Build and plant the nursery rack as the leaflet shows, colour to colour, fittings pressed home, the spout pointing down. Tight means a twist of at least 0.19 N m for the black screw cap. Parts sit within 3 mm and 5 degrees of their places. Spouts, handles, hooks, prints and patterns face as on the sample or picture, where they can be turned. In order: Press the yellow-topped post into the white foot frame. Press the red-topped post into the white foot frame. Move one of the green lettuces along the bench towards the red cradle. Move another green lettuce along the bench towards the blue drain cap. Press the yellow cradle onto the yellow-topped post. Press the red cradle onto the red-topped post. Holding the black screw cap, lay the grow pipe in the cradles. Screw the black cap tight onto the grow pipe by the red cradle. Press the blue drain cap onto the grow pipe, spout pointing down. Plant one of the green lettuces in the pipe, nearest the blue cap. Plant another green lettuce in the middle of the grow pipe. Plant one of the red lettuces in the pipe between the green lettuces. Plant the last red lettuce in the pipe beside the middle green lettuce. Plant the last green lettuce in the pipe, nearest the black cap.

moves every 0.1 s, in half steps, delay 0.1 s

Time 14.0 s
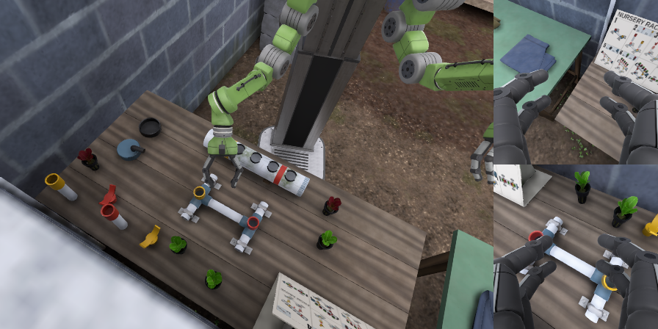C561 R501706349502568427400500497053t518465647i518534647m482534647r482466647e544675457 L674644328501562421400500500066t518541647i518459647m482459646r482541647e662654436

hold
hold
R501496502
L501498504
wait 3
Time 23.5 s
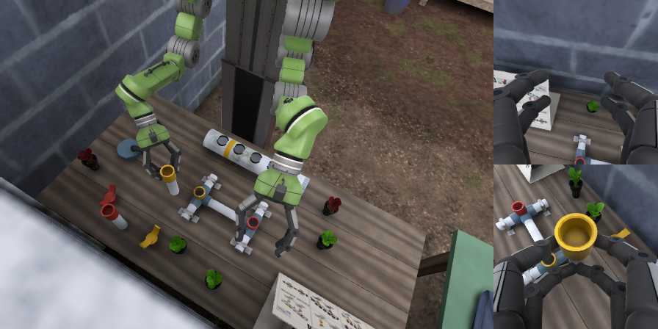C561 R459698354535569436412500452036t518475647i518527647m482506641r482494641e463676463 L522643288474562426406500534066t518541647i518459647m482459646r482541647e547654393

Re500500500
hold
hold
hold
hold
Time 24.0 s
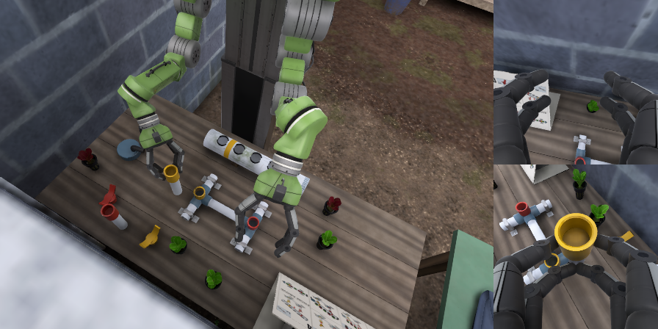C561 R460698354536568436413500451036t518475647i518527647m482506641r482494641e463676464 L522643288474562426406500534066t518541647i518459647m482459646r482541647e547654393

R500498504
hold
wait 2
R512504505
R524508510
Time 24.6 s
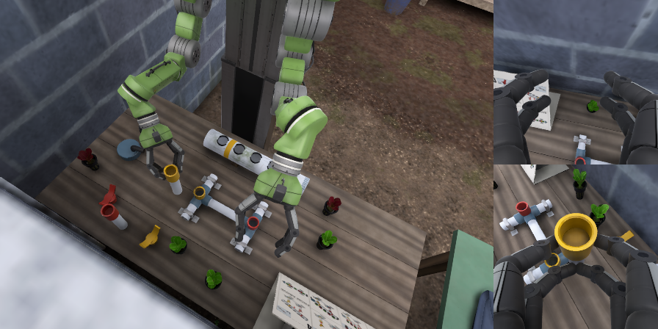C561 R460698354536568436413500451036t518475647i518527647m482506641r482494641e463676464 L522643288474562426406500534066t518541647i518459647m482459646r482541647e547654393

R540514515
R552516517
R558520519
R555522518497500499500
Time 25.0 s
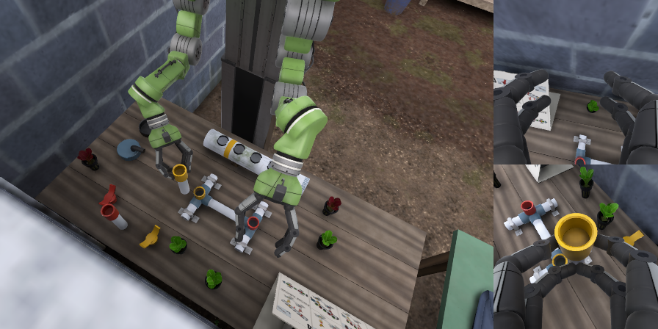C561 R468701356536568436413500451036t518475647i518527647m482506641r482494641e465677469 L522643288474562426406500534066t518541647i518459647m482459646r482541647e547654393

R544526515
R531528511
R514524506
R505520504
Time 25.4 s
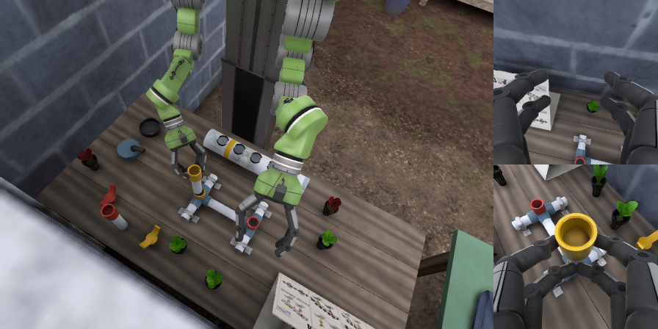C561 R478706359536568436413500451036t518475647i518527647m482506641r482494641e465678474 L522643288474562426406500534066t518541647i518459647m482459646r482541647e547654393

R501516502
R501514502
R499514503
R499510503
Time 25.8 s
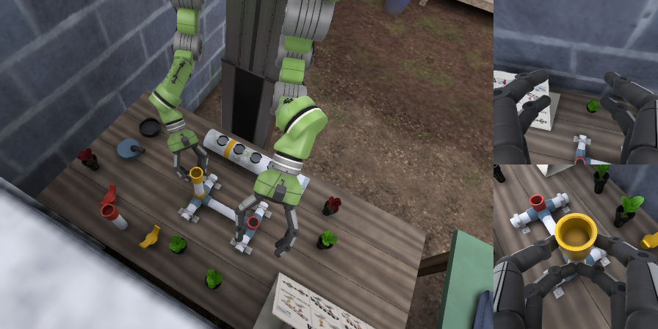C561 R478711359536568436413500451036t518475647i518527647m482506641r482494641e465678475 L522644288474562426406500534066t518541647i518459647m482459646r482541647e547654393

R501506502
hold
hold
hold
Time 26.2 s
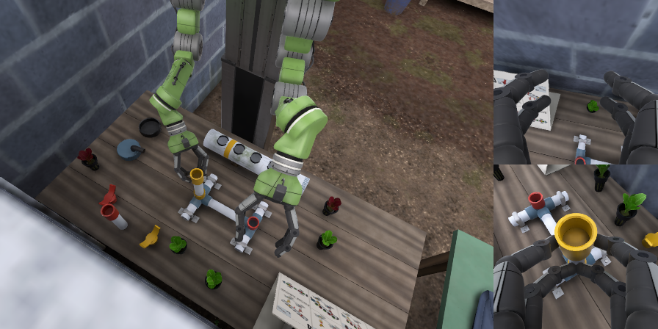C561 R478712359536568436413500451036t518475647i518527647m482506641r482494641e465679475 L522643288474562426406500534066t518541647i518459647m482459646r482541647e547654393

R499508503t500532486i500456479m500479488r500521488
R499520503t500546472i500441456m500462469r500538469
R500530504t500550465i500437446m500458460r500542460
R502534504t500550464i500436444m500458459r500542459
R499536503t500549465m500458460r500542460
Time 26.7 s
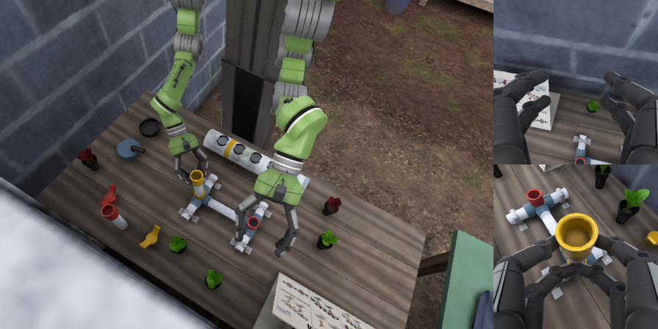C561 R478716359536568436413500451034t519477646i518527646m482504640r482496640e465679476 L522643288474562426406500534066t518541647i518459647m482459646r482541647e547654393

R499548507t499549466
R500556509505500502500i500436448
R500562509
R499562510
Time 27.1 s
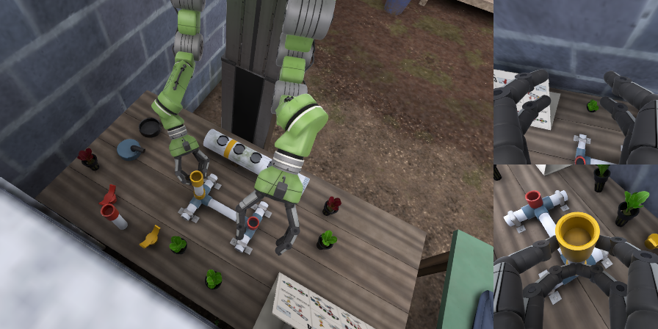C561 R478717358536564433413499451034t519477643i518527644m482504640r482496640e465680476 L523643289474562426406500534066t518541647i518459647m482459646r482541647e547654393

R498548508
R498536508
R498524508
R498506508
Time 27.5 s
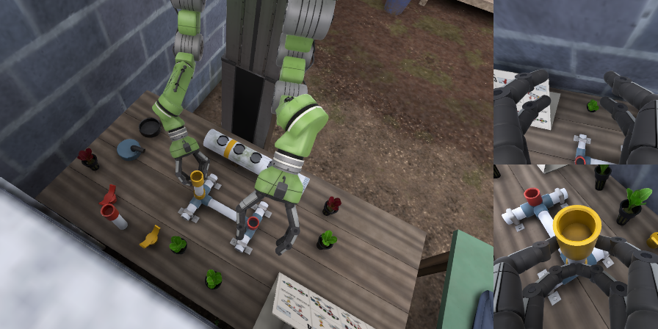C561 R479720358536564433413498451034t518477643i518527644m482504640r482496640e466680476 L523643289474562426406500534066t518541647i518459647m482459646r482541647e547654393

R498488508
R498478508
R499472507
R499472507
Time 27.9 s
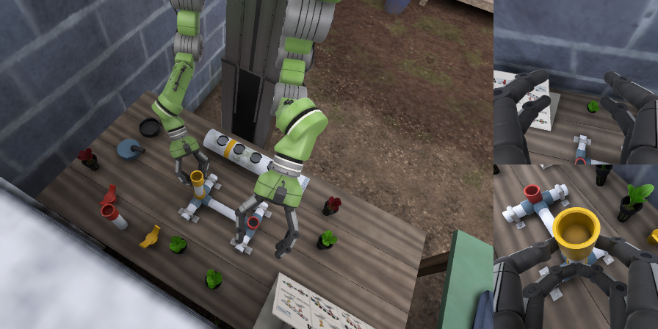C561 R478719358536568436413500451034t517477643i518526644m482504640r482496640e465680476 L522644287474562426406500534066t518541647i518459647m482459646r482541647e547654392

hold
hold
hold
hold
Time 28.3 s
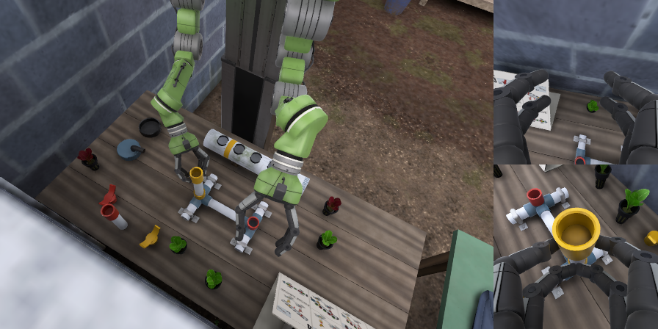C561 R478715360536568436413500451034t517477643i518526644m482504640r482496640e465679476 L522643288474562426406500534066t518541647i518459647m482459646r482541647e547654393

hold
R500500500
R500500500
hold
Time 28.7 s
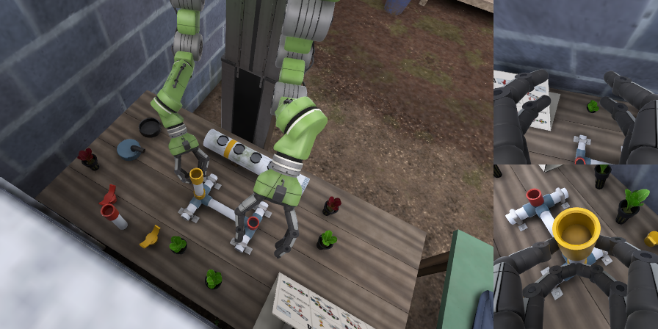C561 R478716359536568436413500451034t517477643i518526644m482504640r482496640e465679476 L522644287474562426406500534066t518541647i518459647m482459646r482541647e547654393

R499500503
hold
hold
R498508501
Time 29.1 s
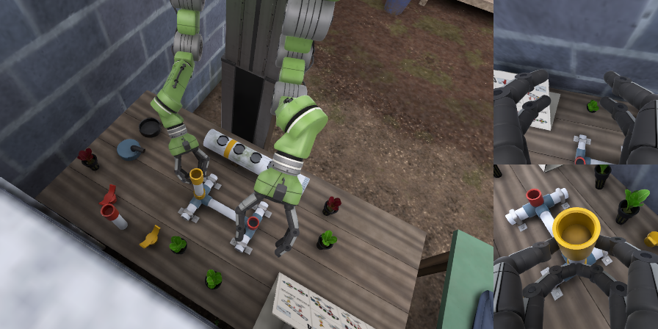C561 R478716359536568436413500451034t517477643i518526644m482504640r482496640e465679475 L522643288474562426406500534066t518541647i518459647m482459646r482541647e547654393

R499516503
R499524503
R499528503
R499532503
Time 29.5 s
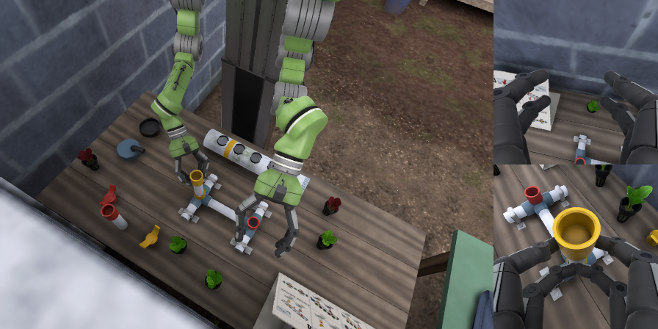C561 R478718358536568436413500451034t517477643i518526644m482504640r482496640e465680475 L522644288474562426406500534066t518541647i518459647m482459646r482541647e547654393

R498544505
R498554505
R499566507
R499572507t500549469i500437451
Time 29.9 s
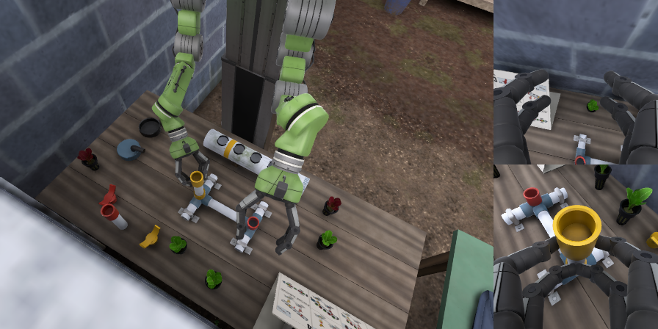C561 R478720358536565433413499451034t518477643i518526643m482504640r482496640e465680475 L523643289474561426406500534066t518541647i518459647m482459646r482541647e547654393

R497564504
R501540497t501542474i500442456
R503534496
R502524495
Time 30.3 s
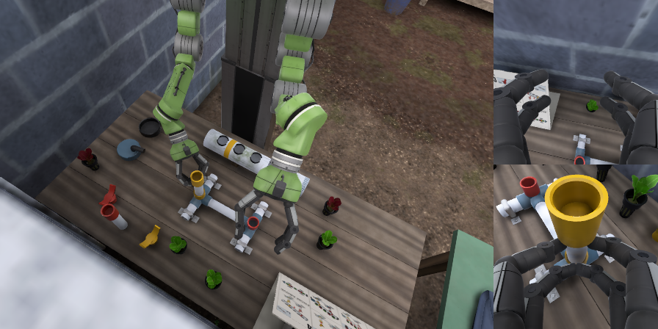C561 R478726359536565433413499451021t518484641i518520641m482504640r482496640e466681476 L522643289474561426406500534066t518541647i518459647m482459646r482541647e547654393

R502510495
R503488494
R503468494
R504458491t500541472i500443453
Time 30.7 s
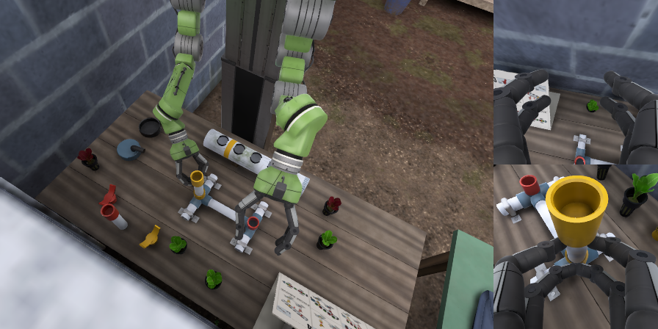C561 R478725360536567435413499451020t519484642i518520643m482504640r482496640e466681476 L522643288474562426406500534066t518541647i518459647m482459646r482541647e547654393

R503452489
R503472501
hold
Rt500538476i500446459m500462467r500538467
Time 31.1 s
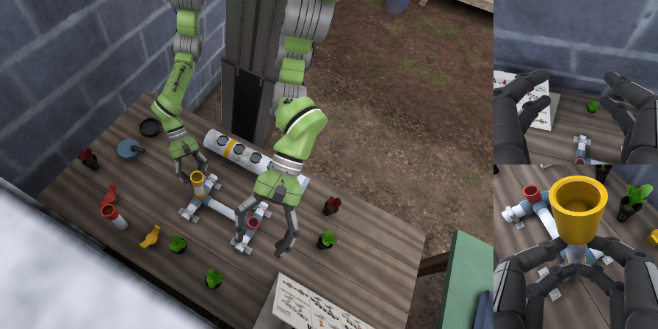C561 R478719358536568436413500451020t519484643i518520644m482504640r482496640e465679475 L522643287474562426406500533066t518541647i518459647m482459646r482541647e547654393

Rt500533481i500450467m500467475r500533475
Rt500528486i500456475m500473482r500527482
R501500502t500523490i500462481m500479488r500521488
R502498504t500520492i500467485m500483491r500516491
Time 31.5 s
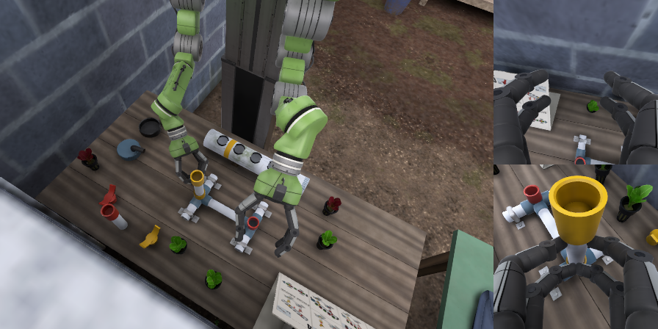C561 R478718358536568436413500451020t519484644i518520645m482505640r482495640e465679475 L522643288474562426406500534066t518541647i518459647m482459646r482541647e547654393

R503496505
hold
Rt500523489r500517490
R499500503
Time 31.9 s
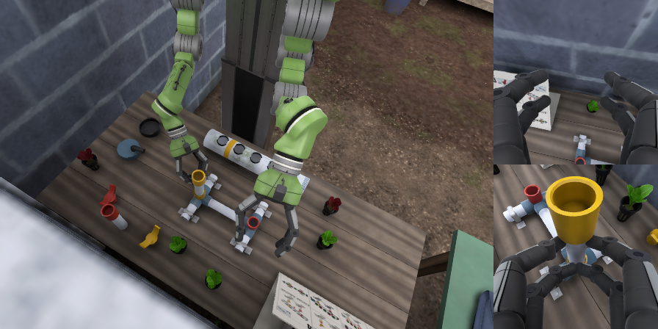C561 R478718359536568436413500451021t519482645i518519645m482505641r482495641e465679476 L522643288474562426406500534066t518541647i518459647m482459646r482541647e547654393

hold
R497500504
R498500508497500499500
R495500512
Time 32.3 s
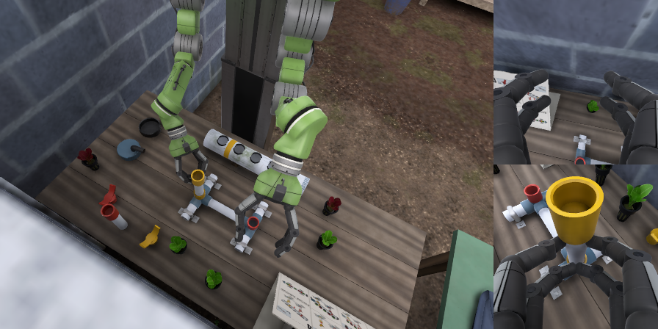C561 R478718359536568436413500451021t519482645i518519645m482505641r482495641e465679476 L522643288474562426406500534066t518541647i518459647m482459646r482541647e547654393

R493502513497500499500
R494506510497500499500
R497512506497500499500
R499516503
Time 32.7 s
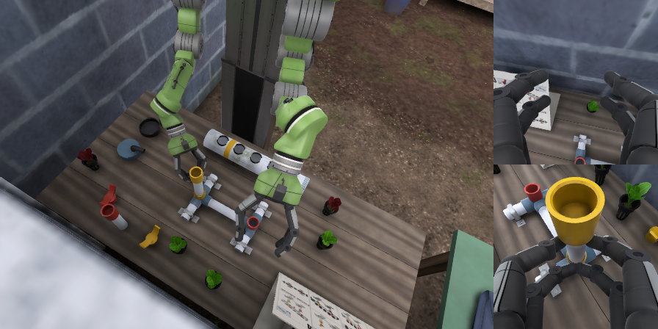C561 R477719361536566434413499451021t519482645i518519645m482505641r482495641e466679478 L522643288474562426406500534066t518541647i518459647m482459646r482541647e547654393

R500516500
R501516502
R501512502i501469485
R499506503
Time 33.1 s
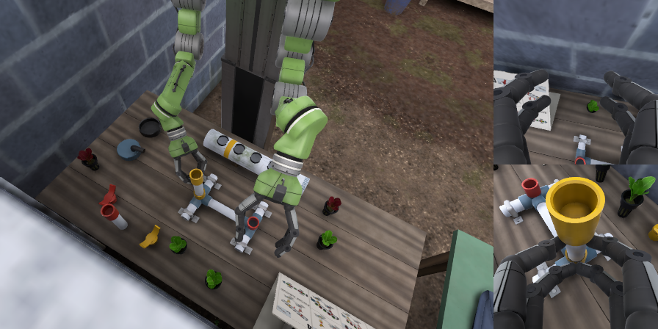C561 R477723361536566434413499451021t519482645i518519645m482505641r482495641e466680478 L522643288474562426406500534066t518541647i518459647m482459646r482541647e547654393

R499502503
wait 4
Ri501469485
R499496503i501469485
Ri501469485
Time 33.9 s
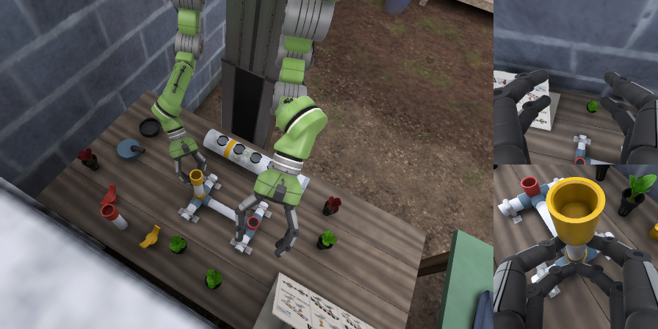C561 R477724361536566434413499451021t519483645i518519645m482505641r482495641e466680478 L522643288474562426406500534066t518541647i518459647m482459646r482541647e547654393

Ri501469485
Ri501469485
Ri501469485
Rt500518492i501476490m500487493r500513493
Rt500506498i500491498m500495498r500505498
Rt500499500i500501500m500501500r500499500
Rt500499500m500501500
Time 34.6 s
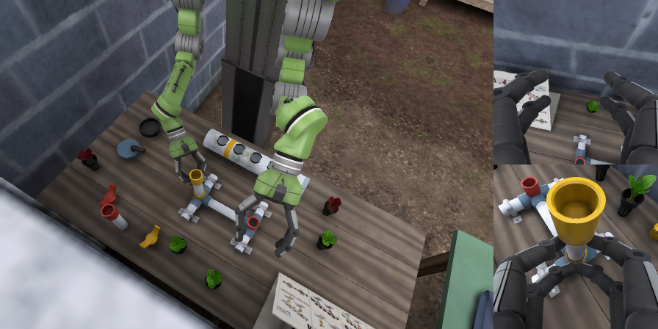C561 R477724361536566434413499451022t519482645i518520646m482505641r482494641e466680478 L522643288474562426406500534066t518541647i518459647m482459646r482541647e547654393

Rt500498500i500501500m500501500r500499500
Rt500498500i500501500m500502500r500498500
Rt500495500i500504500m500507501r500493501
Rm500513503r500487503
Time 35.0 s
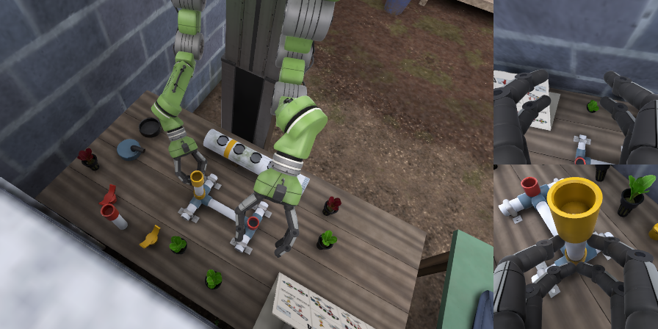C561 R477723361536566434413499451026t519480645i518522646m482507642r482492642e466680478 L522643288474562426406500534066t518541647i518459647m482459646r482541647e547654393

Rt500497501m500514504r500486504
Rt500498501m500511503r500489503
R500498504i500501501m500507502r500493502
R495494512m500504501
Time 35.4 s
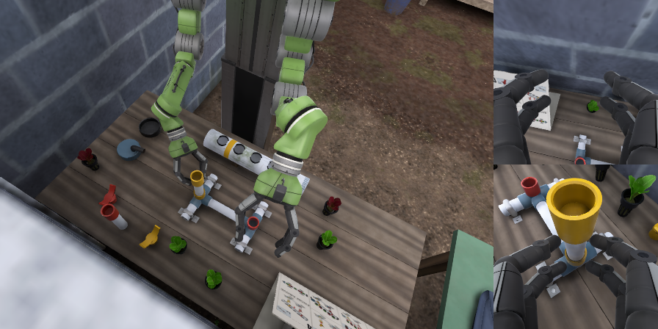C561 R477723361536566434413499451034t519475646i518525646m482522646r482478645e466680478 L522643288474562426406500534066t518541647i518459647m482459646r482541647e547654393

R489482522t500502501i500498501m500498501r500501501
R486456528506500503500t500505500i500495500m500496500r500504500
R487430530513500507500t500505500i500494500m500495500e502486504
R492406515519500510500t500506500i500494500m500495500r500505500e494486476
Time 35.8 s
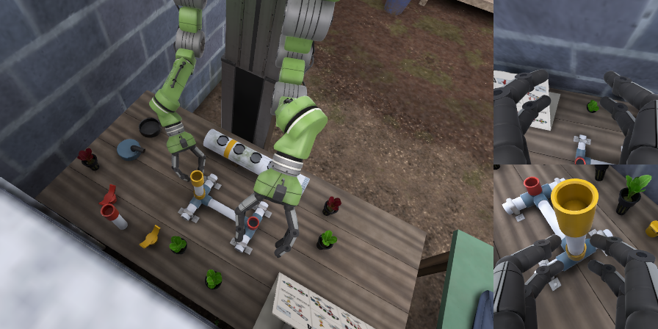C561 R475719364536567435413499451032t519477647i518524647m482523647r482477647e467679481 L522643288474562426406500534066t518541647i518459647m482459646r482541647e547654393

R504400498523502513500t500505500i500494500m500495500r500505500
R514416476525502512500t500505500i500494500m500495500
R522444461524500510500t500506500i500494500m500495500r500505500
R527464449521500509500t500505500i500494500m500495500r500505500
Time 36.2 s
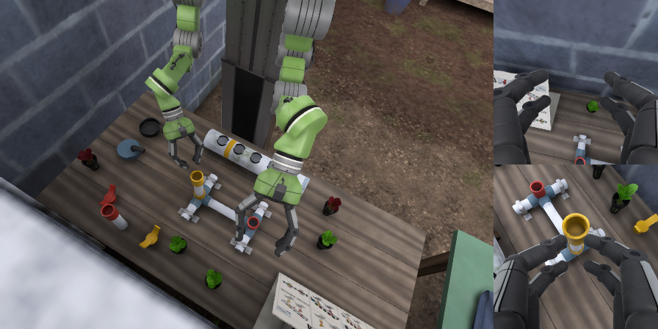C561 R475701365529579445412499452018t519484647i518517647m482517647r482482646e465675472 L522643288474562426406500534066t518541647i518459647m482459646r482541647e547654393

R531478447516500509500t500505500i500494500m500495500r500505500
R528492455514500509500t500505500i500494500m500495500r500505500
R521504468510500506500t500505500i500494500m500495500r500505500
R511516483506500503500t500505500i500494500m500495500r500505500
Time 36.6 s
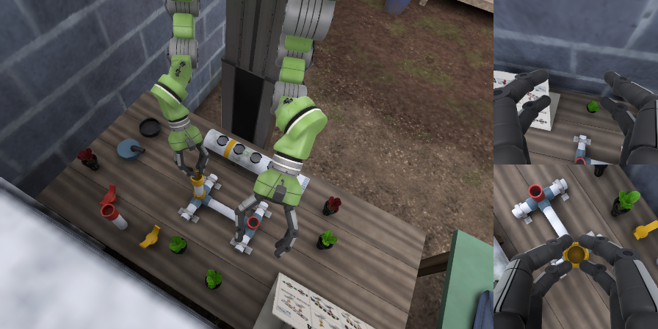C561 R480697354524587456412500452004t519490647i518510647m482511647r482488647e465670454 L522644287474562426406500533066t518541647i518459647m482459646r482541647e547654393

R504524495t500504500m500495500r500505500
R501528502i500497499m500496500r500505500
R499526503t500504498i500493497m500496498r500504498
R500526500t500505498i500492497m500494498r500505498
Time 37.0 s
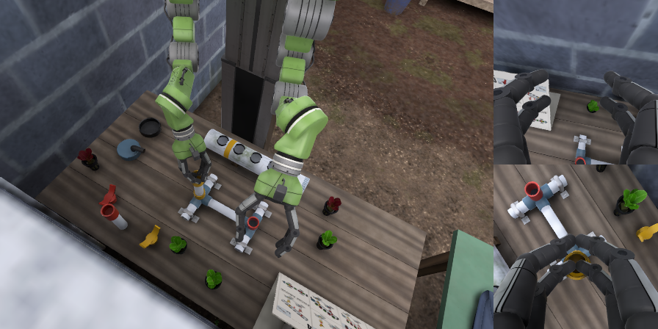C561 R482702352522588459412500452000t519494647i518507648m482507647r482493647e465671451 L522643288474562426406500534066t518541647i518459647m482459646r482541647e547654393

R502526499t500505498i500492497
R501530502t500506498m500495498
R501536502t500505498r500504498
R499536503i500493497m500496498
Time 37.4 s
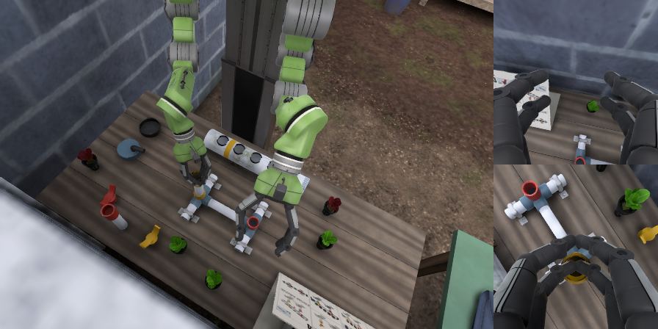C561 R482704351523588458412500452000t519494647i518506648m482505646r482494646e465671451 L522643288474562426406500534066t518541647i518459647m482459646r482541647e547654393

Rm500497499r500502499
Rm500498498
Rt500504498m500498499r500501500
Ri500494497m500499499
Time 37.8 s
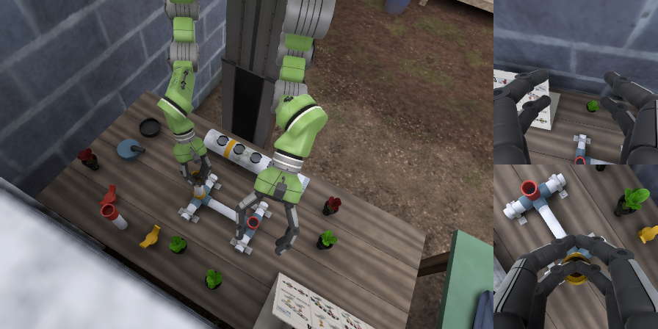C561 R482704351522588458412499452000t519494647i518506648m482505645r482494645e465671450 L522643288474562426406500534066t518541647i518459647m482459646r482541647e547654393

R500520504r500500499
R497504506t500504498m500500499r500499500
R492472507499502498500t500503498r500498500
R480442509497508499500i500495497m500500499r500498500
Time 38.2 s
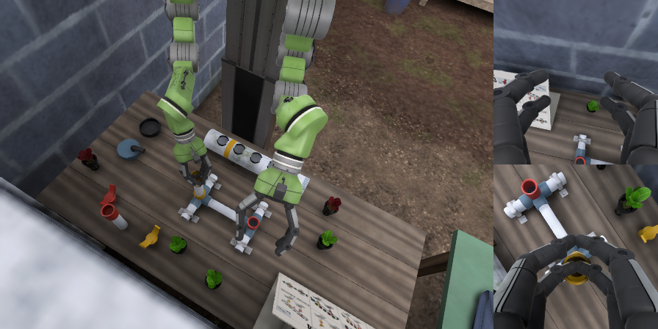C561 R482704351522588459412500452000t519494647i518506647m482506645r482494644e465671450 L522643288474562426406500534066t518541647i518459647m482459646r482541647e547654393

R454438507492518498500t500495499i500503499m500507501r500492501
R426462506487528498500t500480500i500519500m500522502r500479502
R407490500486536499500t500471500i500529500m500530502r500472502
R402510491486536499500t500476500i500526500r500477501
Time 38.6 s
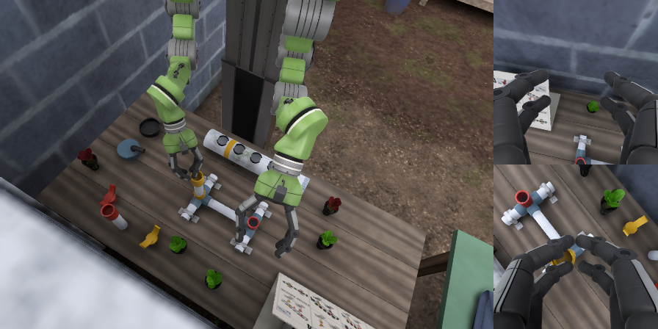C561 R473695351518586453407499463008t519487646i518511647m482514646r482485646e464670453 L522643288474562426406500534066t518541647i518459647m482459646r482541647e547654393

R399522486486536499500r500487500
R398526484484536500500t500497500m500505500r500496500
R401526485484536500500i500502500m500501500
R401524485483536502500e495524507 Le500498500
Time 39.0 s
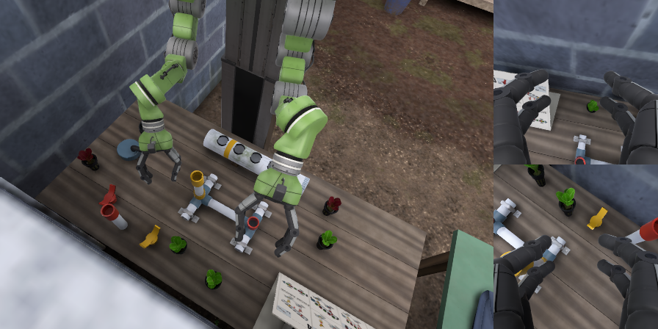C561 R454697349507581442401498485056t519464647i518535647m482536647r482463647e462673457 L522643288474562426406500534066t518541647i518459647m482459646r482541647e547654393

R401526485483538502500i500499500m500499500
R401528485485538501500r500501500
R407524487485534501500
R416522488487530500500
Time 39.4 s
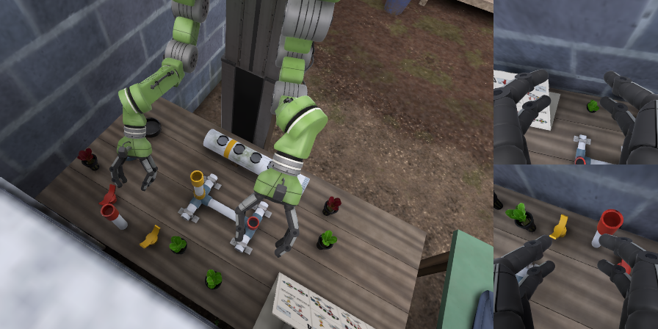C561 R433703345491574434401498511056t519464647i518536647m482537647r482463647e461677458 L522643288474562426406500534066t518541647i518459647m482459646r482541647e547654393

R440516489489522501500t500501500m500499500r500501500
R463510495494514501500
R484502500496508500500
hold
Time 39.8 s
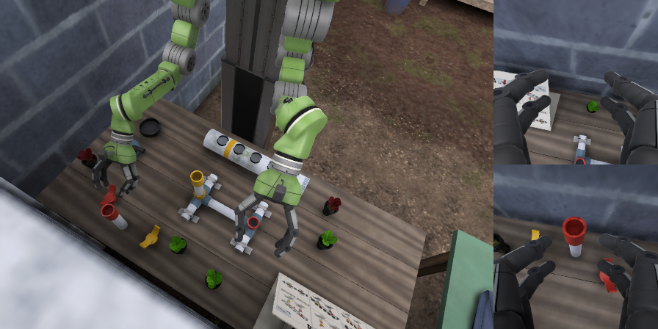C561 R417707342478569431405500530055t519465647i518536647m482536647r482464647e460678456 L522643288474562426406500534066t518541647i518459647m482459646r482541647e547654393

R501500502
hold
hold
hold
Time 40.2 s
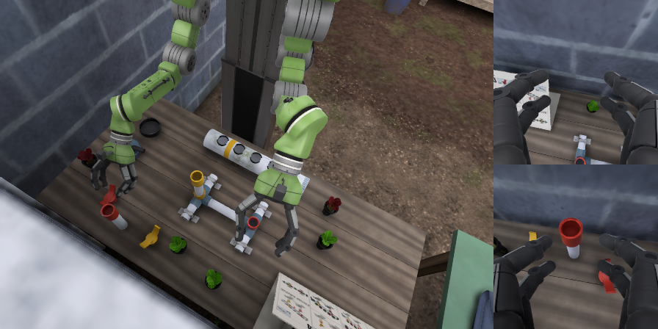C561 R416707342477568431405500532055t519465647i518536647m482536647r482464647e460678456 L522643288474562426406500534066t518541647i518459647m482459646r482541647e547654393

hold
hold
R501498502
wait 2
R502510495
R501524486
